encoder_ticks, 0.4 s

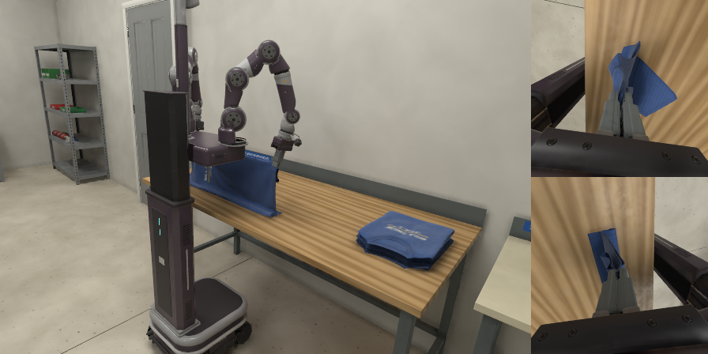R joints 43 5 32 127 0 31 -132, 201 -318 249, -18 17 -97, -98 -1 18, 4. L joints 39 -4 45 118 0 36 -130, 210 311 249, -19 -16 -97, 98 -2 -19, 7. Torso joints 826. Base. Camera -875 -1224 617, 71 64 -29, 68 -73 4
2533,2100,2411,3489,2051,2406,541,4,2494,2000,2560,3390,2049,2456,572,7,826,0,0,2048

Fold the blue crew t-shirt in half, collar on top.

2568,2081,2408,3509,2043,2416,514,1,2528,1979,2555,3414,2044,2466,543,7,826,0,0,2048
